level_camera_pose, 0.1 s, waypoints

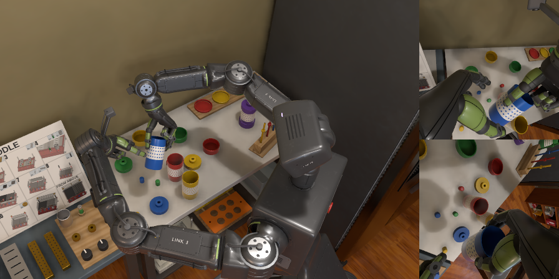R -122 1083 909, -17 75 -64, 74 52 42, 51, tips 17 9 124, 25 76 125, 6 76 125, -10 43 56, -22 42 51. L -188 1063 874, 78 61 14, 51 -48 -72, 87, tips 15 4 124, 24 -98 125, 6 -98 125, -10 -40 66, -21 -39 59. Base. Camera 2148, 4 75 66, 100 -5 0
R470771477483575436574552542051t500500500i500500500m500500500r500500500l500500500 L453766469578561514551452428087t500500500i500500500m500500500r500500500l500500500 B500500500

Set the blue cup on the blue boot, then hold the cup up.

R467771475481574435576553538037t503550484i496475493m499476492r500499500l501499501 L453766469578562514551452429087
